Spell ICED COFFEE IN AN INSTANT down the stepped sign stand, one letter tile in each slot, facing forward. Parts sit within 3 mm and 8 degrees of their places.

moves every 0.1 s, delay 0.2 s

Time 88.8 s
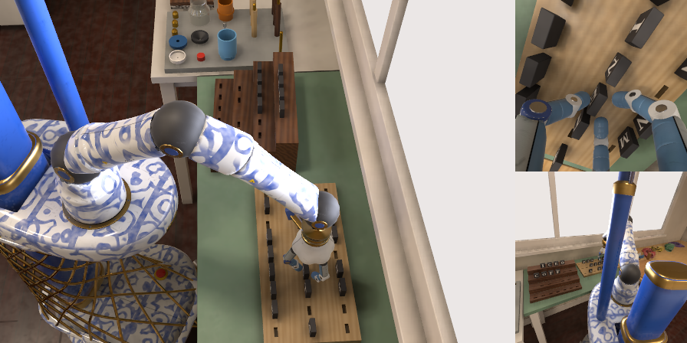C554 R536791390500600500600500505030t500477647i520512647m480511647e473679400

R500501500t500505500i495498500m505497500
Rt500501500i495497500m505497500
Ri495497499m501499499
Ri495496499
Ri495496499
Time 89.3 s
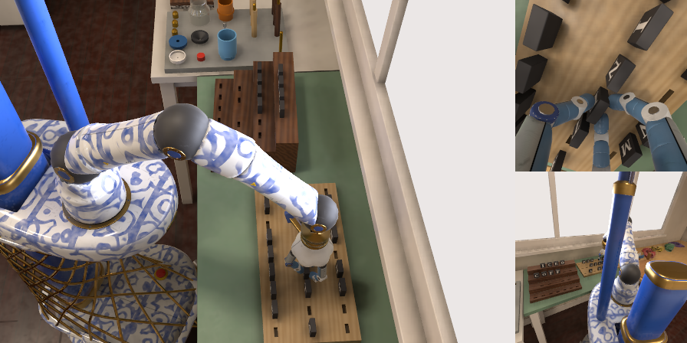C554 R536794390500600500600500505017t500483647i514509647m487508648e474680400

R500499500t500502499i500499499m501499499
R500493500t500507497i495497497m507496497
R500484501t500512495i491494494m512492494
R499472504t500514493i486491491m515490491
R498464509i489490492m510491493
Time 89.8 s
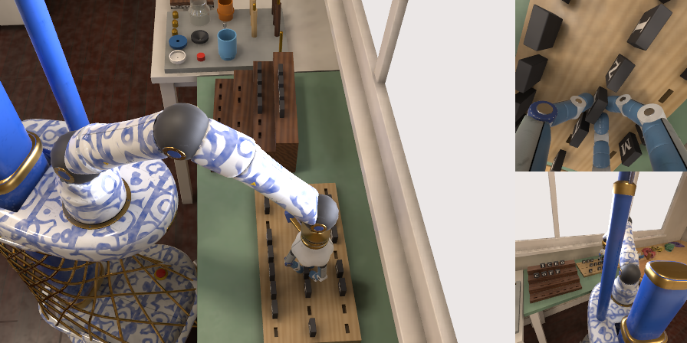C554 R536793390500600500600500505014t500482647i510507646m488508646e474679400

R495462519t500514493i492491494m507492495
R492464531500500501500t500513494
R490470542i493490494m506491495
R488476549500501502500
R487483553
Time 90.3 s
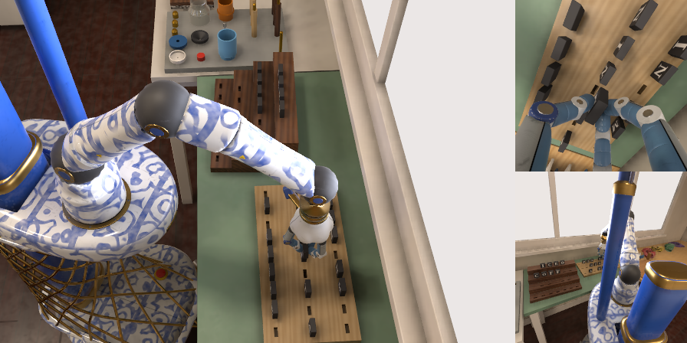C554 R534776398500600500600500505007t500483646i506506644m493506644e466670406

R486487556500501502500
R486490557500501502500i494489494
R486491557501501502500
R486492557501501502500m505490495
R485492557500501502500i490492493m510492494
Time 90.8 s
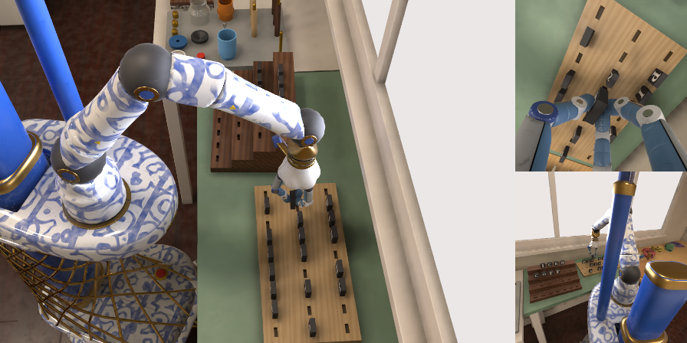C554 R527767425498600499600502503007t500483647i506506644m493506644e460662418

R485492558500501502500
R486492557501501502500
R486492557501500502500
R486493557501500502500
R485493557500501502500
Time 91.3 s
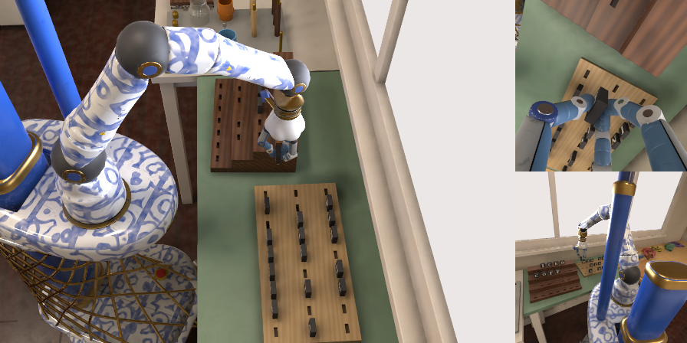C554 R520763455495600499600505501007t500483647i506506644m494506644e458660429

R485494556500501502500
R487499551e507508518
R489506544
R492517530
R495524516
